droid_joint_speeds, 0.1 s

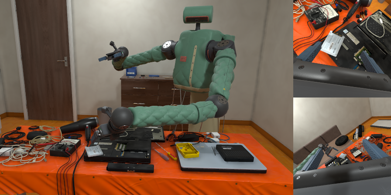R joints 42 67 -39 138 24 -43 -110, 702 -238 460, 89 43 -15, 39 -89 -24, 110. L joints 56 25 -46 58 -84 82 -79, 976 157 117, -7 -74 -67, -100 9 -1, 110. Torso joints 687. Camera 1463 961 530, -66 -71 -23, -74 68 2

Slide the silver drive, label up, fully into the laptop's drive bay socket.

[0.00, 0.00, 0.00, 0.00, 0.00, -0.01, 0.00, 0.00, 0.27, -0.11, -0.37, -0.25, -0.05, 0.10, -0.15, 0.00, -0.001]
